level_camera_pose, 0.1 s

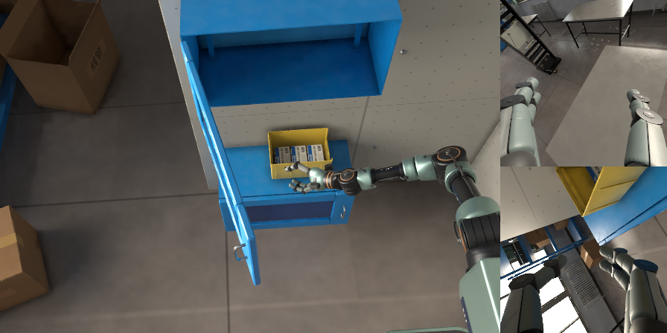R 64 1619 869, -80 48 36, 31 85 -43, 48, tips 0 -33 146, 12 32 147, -12 32 147. L 194 1070 -391, -53 59 -60, -49 37 79, 126, tips 0 75 145, 12 -74 147, -12 -74 147. Camera 2386, -4 87 49, 100 5 0
R516905467420548536531585457048t500500500i500500500m500500500 L548767152447559440451537579126t500500500i500500500m500500500

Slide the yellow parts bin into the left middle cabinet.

R517905471426549546524583450048
